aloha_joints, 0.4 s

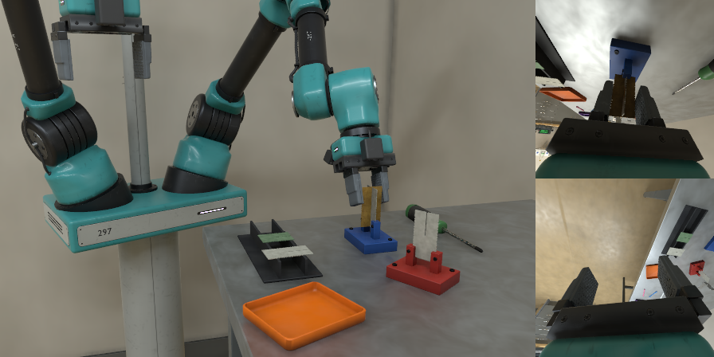R joints -14 17 98 -21 71 22, 562 -260 297, 0 0 -100, 0 100 0, 94. L joints -12 39 107 -46 21 28, 697 132 81, 37 -15 -92, 37 93 0, 36. Camera 1250 -475 303, -79 56 -23, 58 81 0
[-0.217, 0.684, 1.860, -0.795, 0.362, 0.493, 0.38, -0.247, 0.305, 1.712, -0.360, 1.235, 0.386, 1.00]

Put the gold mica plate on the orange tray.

[-0.235, 0.659, 1.834, -0.716, 0.406, 0.423, 0.35, -0.247, 0.305, 1.712, -0.360, 1.235, 0.386, 1.00]
